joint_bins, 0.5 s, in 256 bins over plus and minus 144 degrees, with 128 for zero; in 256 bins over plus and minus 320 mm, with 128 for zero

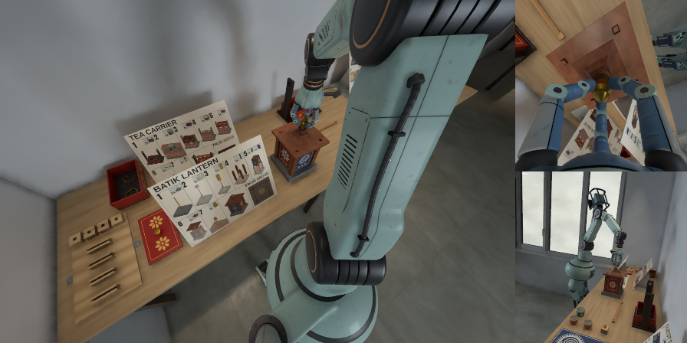R joints 33 16 105 0 54 -152, 384 -262 1081, -1 -5 -100, -48 87 -4, 22, tips 0 -18 146, 18 10 147, -16 10 147. Torso joints 311. Base. Head -32 57. Camera 28 173 1550, 46 -29 -84, -53 -85 0

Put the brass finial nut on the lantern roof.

128 129 129 128 126 128 13 128 128 128 128 128 128 128 128 128 128 128 128 128 128 128
